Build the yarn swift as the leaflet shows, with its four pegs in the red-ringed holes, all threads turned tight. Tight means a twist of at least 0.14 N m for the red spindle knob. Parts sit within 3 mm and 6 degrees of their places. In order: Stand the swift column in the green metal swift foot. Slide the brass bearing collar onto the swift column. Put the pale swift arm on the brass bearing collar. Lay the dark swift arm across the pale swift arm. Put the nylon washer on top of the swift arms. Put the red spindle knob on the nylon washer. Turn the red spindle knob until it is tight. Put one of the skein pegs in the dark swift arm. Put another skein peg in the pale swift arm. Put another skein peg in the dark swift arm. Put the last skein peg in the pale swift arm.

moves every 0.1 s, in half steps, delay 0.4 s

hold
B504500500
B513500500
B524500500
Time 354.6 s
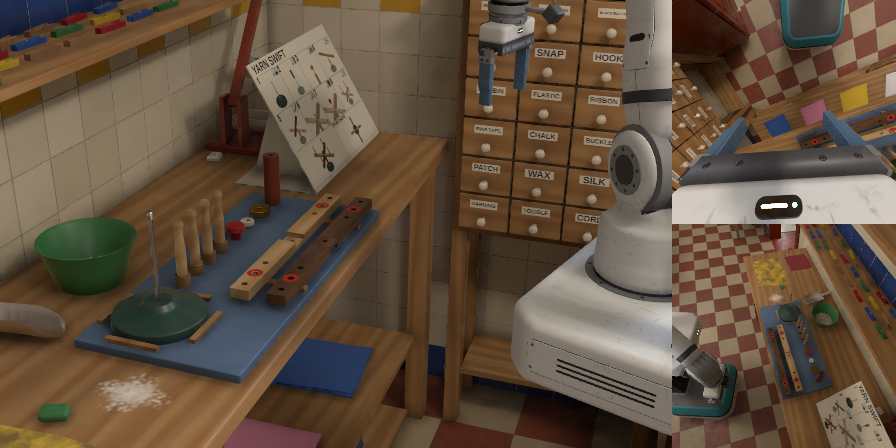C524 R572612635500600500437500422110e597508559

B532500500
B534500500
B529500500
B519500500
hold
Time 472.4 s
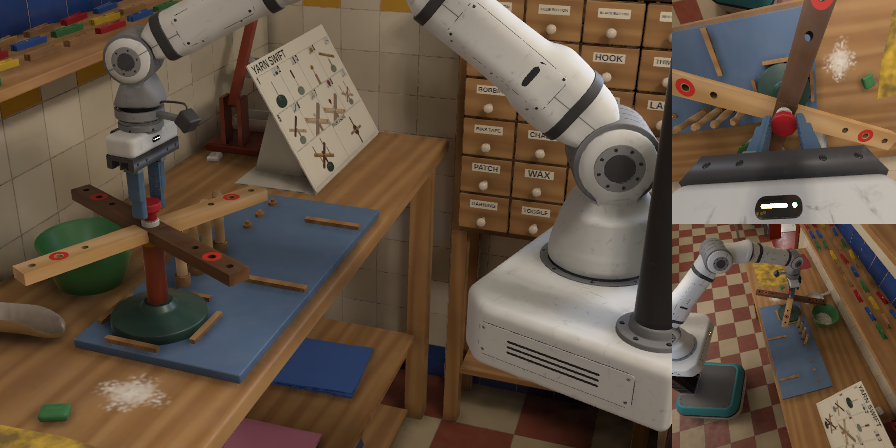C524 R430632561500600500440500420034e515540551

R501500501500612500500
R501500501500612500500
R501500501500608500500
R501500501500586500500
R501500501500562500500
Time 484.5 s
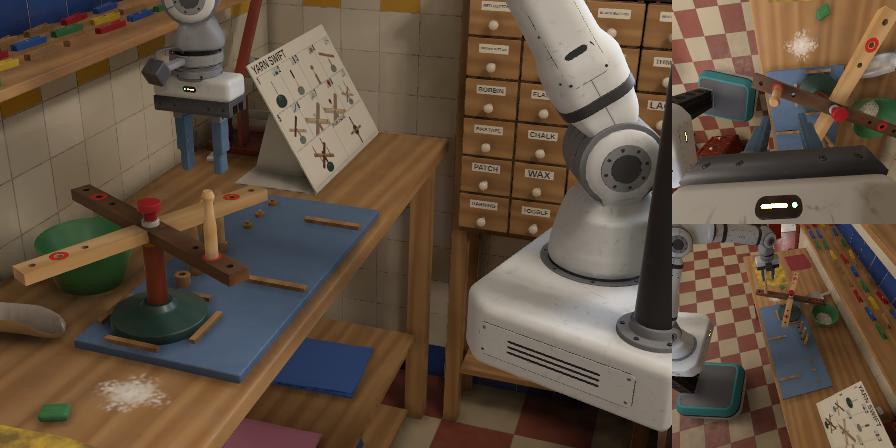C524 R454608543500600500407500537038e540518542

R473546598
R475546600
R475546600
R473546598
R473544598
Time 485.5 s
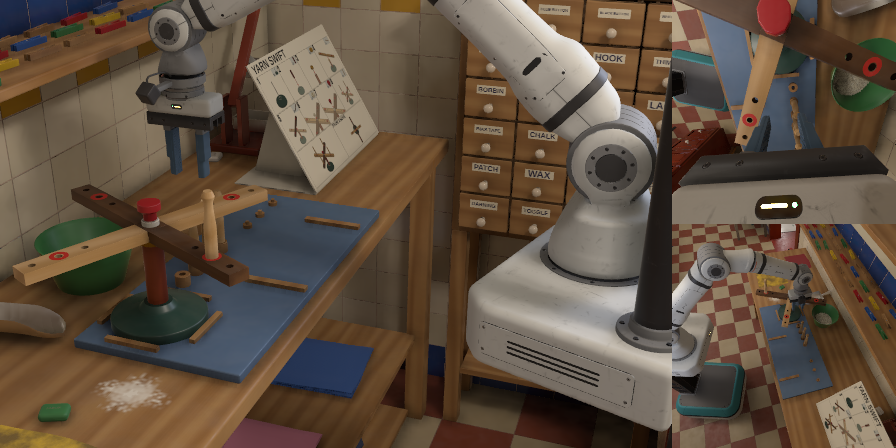C524 R440631594501600499407501537038e521537566

hold
hold
hold
hold
R500516500
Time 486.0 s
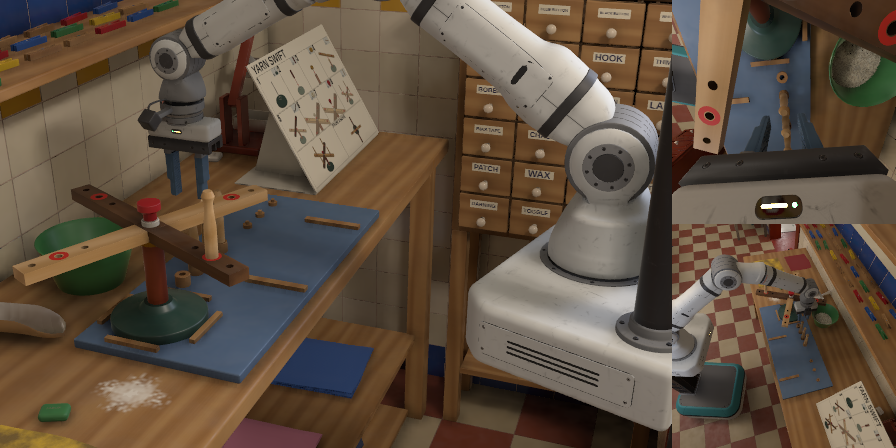C524 R438642600500600500407500537038e517544570

R500534500
R500552500
R500556500
R501548499
R501532499
R501516499
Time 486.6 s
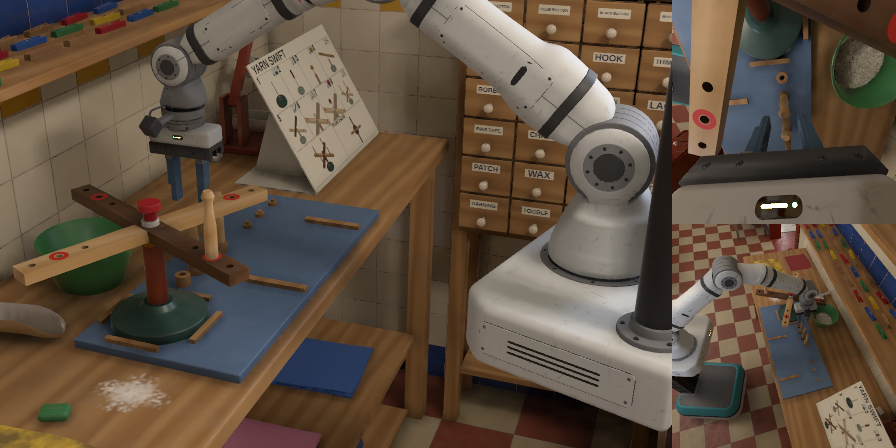C524 R438647601500600500407500537038e515547571

hold
hold
hold
hold
R500500500500500500462
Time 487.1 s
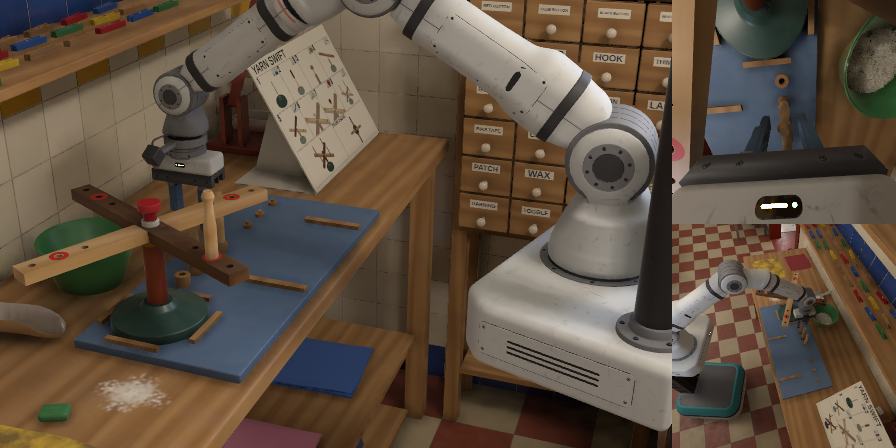C524 R439656600500600500407500537038e513550572

hold
hold
hold
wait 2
R500496500
R500480500
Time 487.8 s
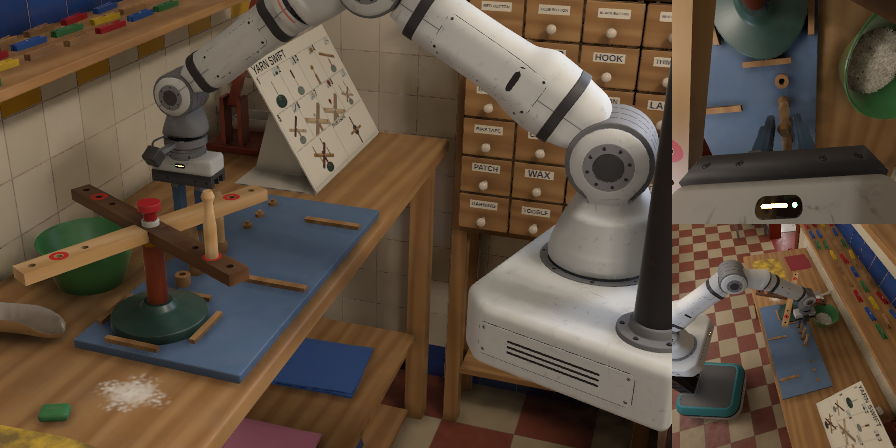C524 R439656600500600500407500537018e513550572

R500460500
R500432500
R503410500
R506396497
R510394495
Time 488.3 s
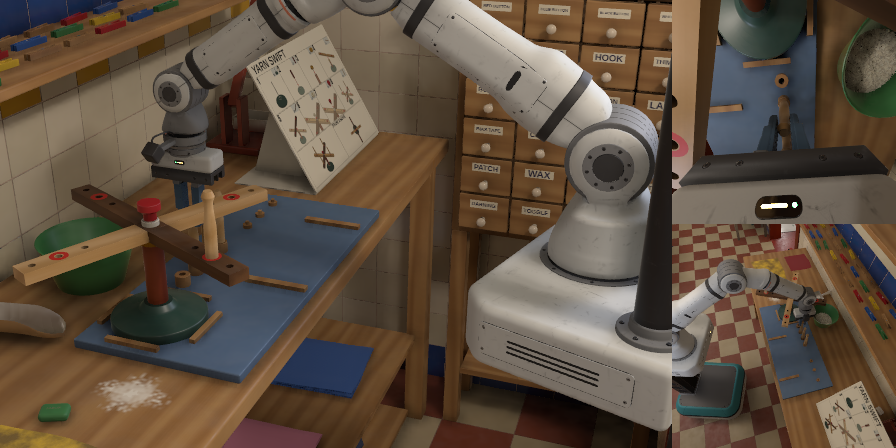C524 R438652600500600500407500537016e514548571

R515400492
R521410489
R526426486
R532442483
R539458479
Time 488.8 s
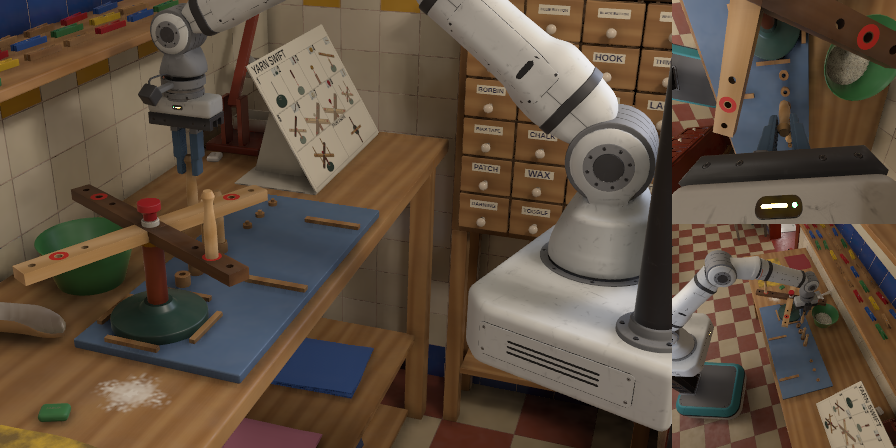C524 R440627600500600500407500537016e522537568

R546468475
R554476471
R559484470
R543500477
R522514488
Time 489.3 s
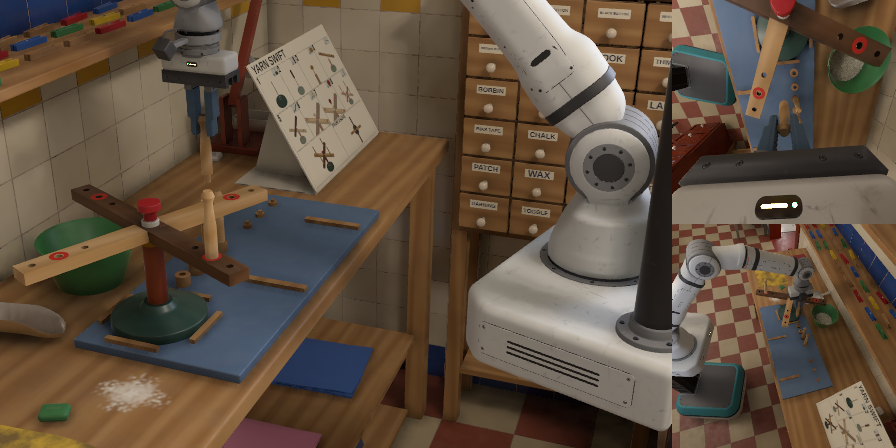C524 R450613595500600500407500537016e533526564

R506516497
hold
hold
hold
R497502492
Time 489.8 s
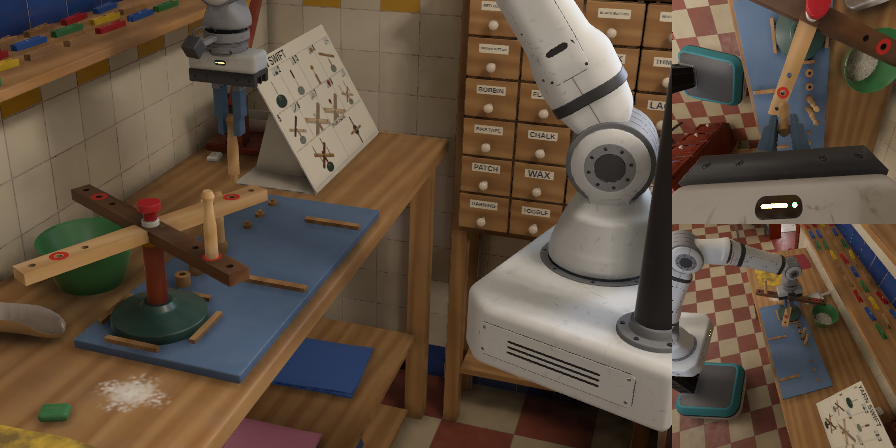C524 R459613590500600500407500537016e540520561

R495508482
R494514480
R494518486
R497522494
R500520497
